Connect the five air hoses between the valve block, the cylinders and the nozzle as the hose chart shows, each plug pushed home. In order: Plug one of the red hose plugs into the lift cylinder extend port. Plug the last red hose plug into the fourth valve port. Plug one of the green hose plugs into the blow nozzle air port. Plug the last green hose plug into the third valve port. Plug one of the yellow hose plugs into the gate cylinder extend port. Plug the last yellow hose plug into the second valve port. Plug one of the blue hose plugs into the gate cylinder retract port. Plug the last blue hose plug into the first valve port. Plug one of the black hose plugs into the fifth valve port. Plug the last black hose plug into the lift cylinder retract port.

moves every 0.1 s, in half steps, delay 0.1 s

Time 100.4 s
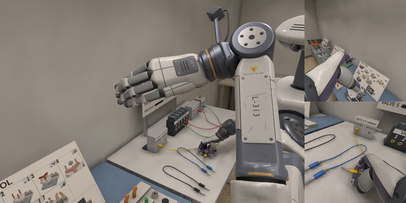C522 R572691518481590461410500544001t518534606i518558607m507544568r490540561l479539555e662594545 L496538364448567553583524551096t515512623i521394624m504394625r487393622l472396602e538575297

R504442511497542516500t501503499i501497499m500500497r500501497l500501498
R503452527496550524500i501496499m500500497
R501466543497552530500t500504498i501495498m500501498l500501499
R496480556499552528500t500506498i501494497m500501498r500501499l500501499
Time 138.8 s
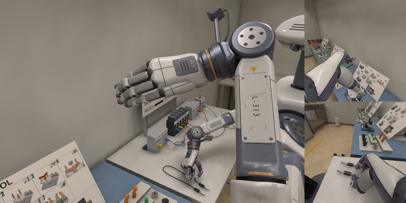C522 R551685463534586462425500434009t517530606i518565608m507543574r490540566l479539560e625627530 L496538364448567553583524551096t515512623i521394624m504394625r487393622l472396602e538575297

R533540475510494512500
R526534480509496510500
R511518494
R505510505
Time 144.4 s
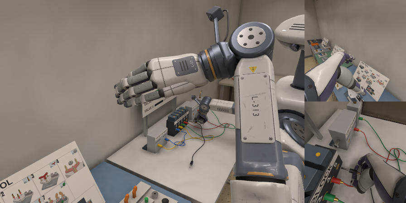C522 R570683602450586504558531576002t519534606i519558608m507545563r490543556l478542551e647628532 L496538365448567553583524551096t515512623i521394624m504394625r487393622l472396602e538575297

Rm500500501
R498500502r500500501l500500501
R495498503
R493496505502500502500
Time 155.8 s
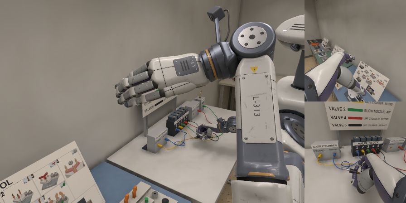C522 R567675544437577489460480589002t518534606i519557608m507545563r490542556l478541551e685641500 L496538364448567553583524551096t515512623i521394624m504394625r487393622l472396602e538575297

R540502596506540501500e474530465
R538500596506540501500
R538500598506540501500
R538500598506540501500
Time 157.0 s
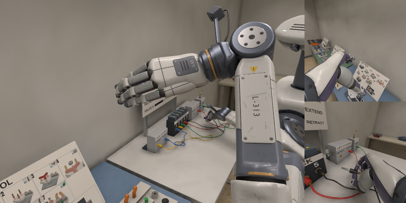C522 R592676608458582539536476590002t518534606i519557608m507545563r490543556l478541551e654654498 L496538364448567553583524551096t515512623i521394624m504394625r487393622l472396602e538575297

R501514591490534488500
R477524573495530493500
R463526548501520496500
R462520530
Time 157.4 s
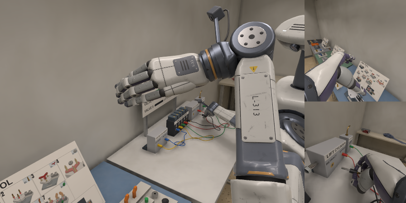C522 R591681626473587541554478581002t518534606i519557608m507545563r490543556l478541551e635646512 L496538365448567553583524551096t515512623i521394624m504394625r487393622l472396602e538575297

R475512514500502498500
R489504504
Rt502506498i501494497
R500500500t501503499i500496498
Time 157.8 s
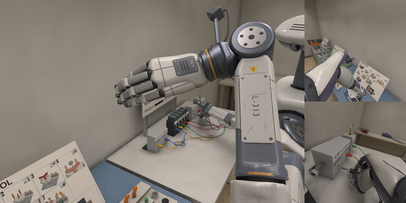C522 R587683629475587542556477580002t518534606i519557608m507545563r490543556l478541551e627641516 L496538364448567553583524551096t515512623i521394624m504394625r487393622l472396602e538575297

hold
hold
R495500503498506498500t501504498
R491500507497510495500
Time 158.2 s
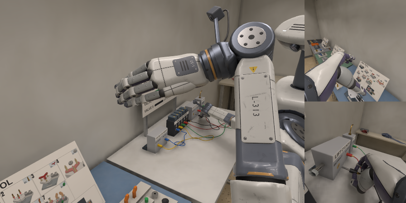C522 R587683629475587542556477580003t518534606i518558608m507545563r490543556l478541551e627641516 L496538364448567553583524551096t515512623i521394624m504394625r487393622l472396602e538575297

R487498506498508498500
R489498506500504498500
R491500507
R491498507
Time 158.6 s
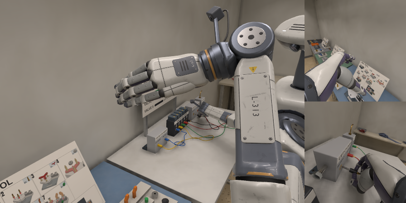C522 R585683630479588543559477577003t519534606i518558608m507545563r490543556l478541551e623638519 L496538364448567553583524551096t515512623i521394624m504394625r487393622l472396602e538575297

R493500507
R488500508t500505498i501495497
Rt501506498i501494497
Rt501505498
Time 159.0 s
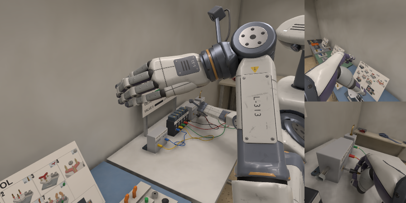C522 R583683632479588543559477577002t518534606i518558608m507545563r490543556l478541551e621636520 L496538364448567553583524551096t515512623i521394624m504394625r487393622l472396602e538575297

Rt501504499i501496498
R500498500
hold
hold
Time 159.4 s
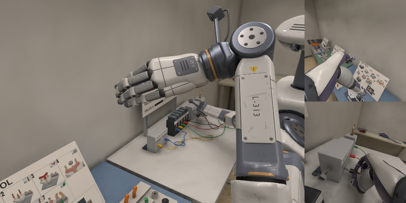C522 R583683632479588543559477577003t518534606i519558608m507545563r490543556l478541551e620636521 L496538364448567553583524551096t515512623i521394624m504394625r487393622l472396602e538575297

R498500502t501505498i501494497m500500501r500500501l500500501
R497500504t501509496i502491495
R493500503t501511495i502490494
R489500504i501489494r499501499
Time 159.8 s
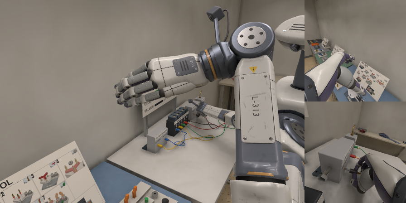C522 R582683632479588543559477577002t518534606i519557608m507545564r490542557l478541552e620635521 L496538364448567553583524551096t515512623i521394624m504394625r487393622l472396602e538575297

R485500506t502512494i501488493m500500499l500500499
R481500507t503514493i503487492
R476498508t503516492i503485491
R475500506t504518490i504483489
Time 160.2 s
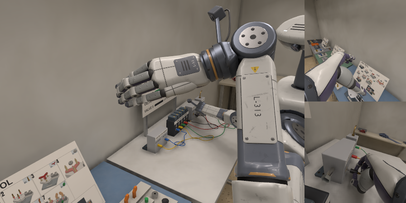C522 R580683633479588543560477577001t517535606i518557608m507545563r489543556l478542551e618633522 L496538364448567553583524551096t515512623i521394624m504394625r487393622l472396602e538575297

R470498509t504520488i504481487
R466500510t505521487i505479485
R461498514t505521487i505479486
R463500514t504521487
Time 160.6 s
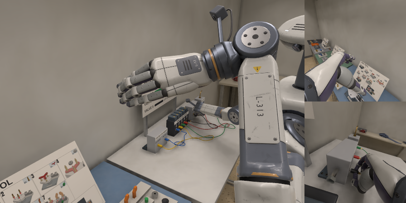C522 R578683634479588543560477577001t516536605i518558608m507545563r489543556l478542551e614628525 L497538364448567553583524551096t515512623i521394624m504394625r487393622l472396602e538575297

hold
hold
hold
hold
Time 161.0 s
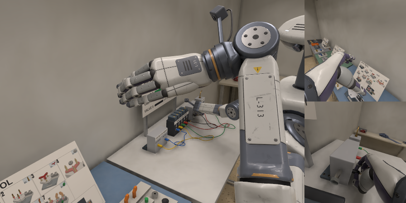C522 R577683635480588543560477576000t513536605i518558608m507545563r489543556l478542551e611623528 L497538364448567553583524551096t515512623i521394624m504394625r487393622l472396602e538575297

R492500501
R505502497
R507502495
hold
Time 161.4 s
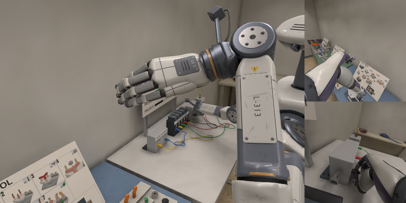C522 R577683635479588543559477577000t515536605i518558608m507545563r489543556l478542551e613627526 L496538364448567553583524551096t515512623i521394624m504394625r487393622l472396602e538575297

hold
hold
R500498500 B500500500
hold
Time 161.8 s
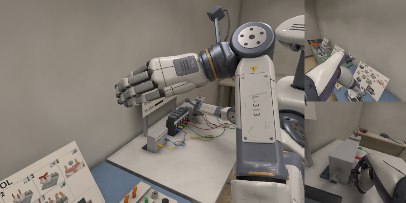C522 R577683635479588543559477577000t515536606i518558608m507545563r489543556l478542551e614628525 L496538365448567553583524551096t515512623i521394624m504394625r487393622l472396602e538575297

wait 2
R500500498t504518489i504482488
Rt502508496i502491496
R502502498t500499500i500501500
Rt500497501i499502500
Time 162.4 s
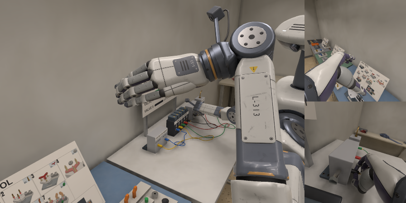C522 R577683635479588543559477577001t515536606i519558608m507545563r489543556l478542551e614628525 L496538364448567553583524551096t515512623i521394624m504394625r487393622l472396602e538575297

Rt500495500i499504499
Rt501493502i499506499m500499504r500498503l501499503
Rt502496500m500499506r500499503
Rt502499500i500502500m500500506r500498506l501498506
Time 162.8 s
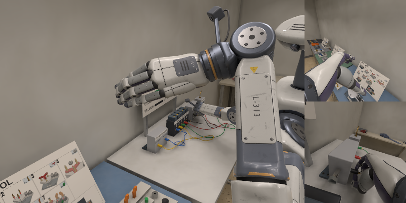C522 R577683635479588543559477577008t515530606i518562608m507545564r489543557l478541552e614628525 L496538364448567553583524551096t515512623i521394624m504394625r487393622l472396602e538575297

Rt501501499m500500506r500499504l500499504
Rt501501500m500499505r500500504l500500503
R498498502r500500502l500500502
R502482500m500500502r500500502
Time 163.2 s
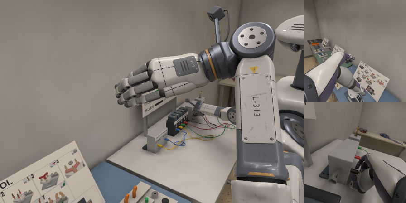C522 R577683635479588543559477577010t517529606i518565608m507544572r490541563l478540557e614628525 L496538364448567553583524551096t515512623i521394624m504394625r487393622l472396602e538575297

R509462495r500500502
R518444487499496504500r500500502l501500501
R530430481498492510500t500496500i500503500
R549430472497488516500t499489501i499510500r500499501
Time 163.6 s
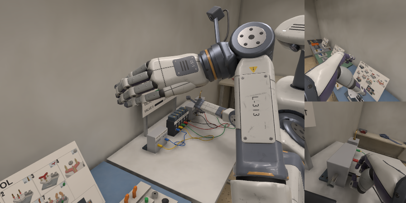C522 R579676634478588542559478578009t517530607i518565608m507544574r490541565l478539559e618633522 L496538364448567553583524551096t515512623i521394624m504394625r487393622l472396602e538575297

R565438464497484520500t499495500i499503500
R576448460499482520500t498489502i498512502
R578454457497482520500t499488510i498517515e595536468
R579458453495482519500t499482516i499520517e594526472
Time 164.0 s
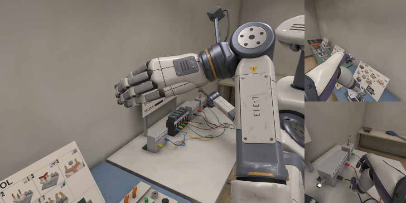C522 R591662626462585538553486584022t516521607i516572609m507544574r490540566l479539559e633644514 L496538364448567553583524551096t515512623i521394624m504394625r487393622l472396602e538575297

R577460454495484519500t500484514e588518472
R568468461495486519500i500506503
R556472469495488515500t500497501
R543480477496490511500t500499500
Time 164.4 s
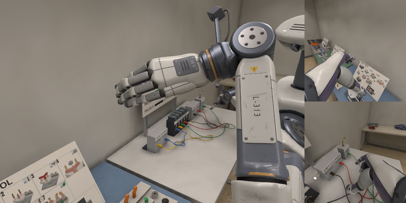C522 R606654616447579530544496590053t516500624i515593625m507544574r490540566l479539559e651649508 L496538364448567553583524551096t515512623i521394624m504394625r487393622l472396602e538575297

R531488483497492508500t499499500
R515494493
hold
R500500500
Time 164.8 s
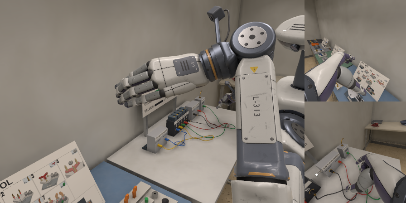C522 R613650612441577525539500592055t515499624i515595625m507544574r490540566l479539559e658649506 L496538364448567553583524551096t515512623i521394624m504394625r487393622l472396602e538575297

hold
hold
hold
hold
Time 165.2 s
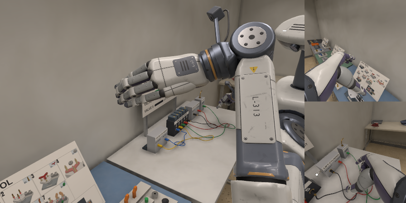C522 R613650612441577525539500592055t515499625i515595625m507544574r490540566l479539559e658649506 L496538364448567553583524551096t515512623i521394624m504394625r487393622l472396602e538575297

hold
hold
hold
hold
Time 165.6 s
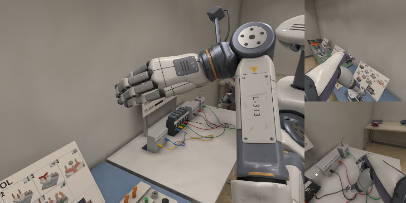C522 R613650612441577525539500592055t515499625i515595625m507544574r490540566l479539559e658649506 L496538364448567553583524551096t515512623i521394624m504394625r487393622l472396602e538575297

done
